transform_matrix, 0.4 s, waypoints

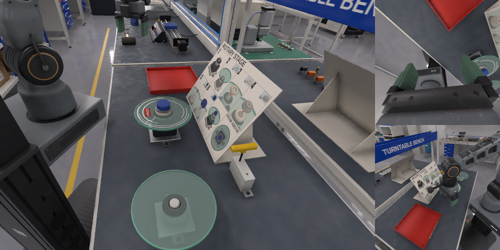R 415 -120 286, 0 0 -100, 0 -100 0, 94. Base. Camera -351 -581 511, 75 20 -63, 30 -95 6
matrix: 1.000 0.000 -0.002 0.415 0.000 -1.000 0.000 -0.120 -0.002 0.000 -1.000 0.286; gripper: 0.094
base: 0.000 0.000 0.000

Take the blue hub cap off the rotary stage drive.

matrix: 1.000 0.000 0.000 0.413 0.000 -1.000 -0.001 -0.120 0.000 0.001 -1.000 0.286
base: 0.001 0.000 -0.052
